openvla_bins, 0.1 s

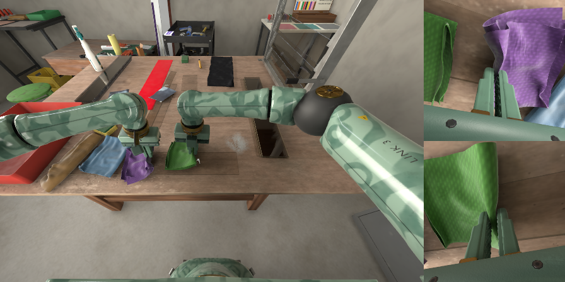R -72 37 550, -9 65 76, 100 5 7, 10. L -236 47 538, -8 64 76, -99 1 -12, 4. Base. Head 0 50. Camera 498, 0 -64 -77

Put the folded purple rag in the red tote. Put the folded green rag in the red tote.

126 125 124 128 128 128 13 126 125 124 128 128 128 0 128 128 128 128 128
